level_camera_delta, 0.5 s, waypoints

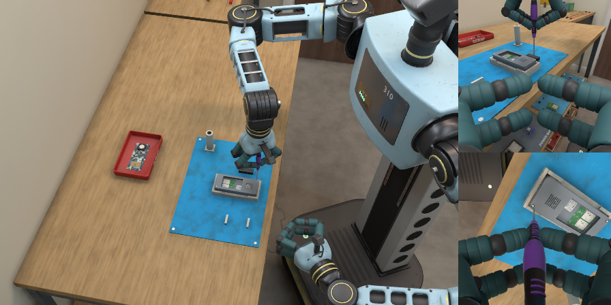R 67 1048 789, -2 100 3, -93 -1 -36, 3, tips 18 -10 107, 19 9 107, -19 5 109, -19 -4 109. L 148 1059 616, -42 12 90, 91 0 42, 3, tips 19 10 109, 19 -10 109, -19 -10 109, -19 10 109. Base. Camera 1135, 0 79 62, 100 0 0

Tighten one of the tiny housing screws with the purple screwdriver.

R488500486500381499497t499510493i509485485m500482484r500518483 L499500500500500500499t500500499i500500500m500500500r500499500
